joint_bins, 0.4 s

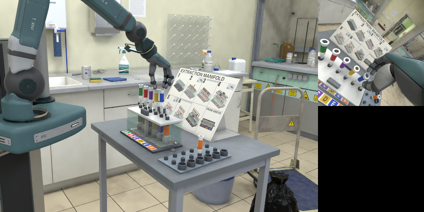R joints -58 5 120 17 -1, 311 429 248, 2 1 -100, 51 86 2, 30, tips 15 24 124, 24 69 125, 6 69 125. Torso joints 670. Base. Camera 827 -632 464, -43 87 -25, 89 45 3

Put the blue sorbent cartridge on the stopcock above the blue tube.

128 124 131 132 132 79 128 128 128 128 128 128 128 128 128 128 128 128 128
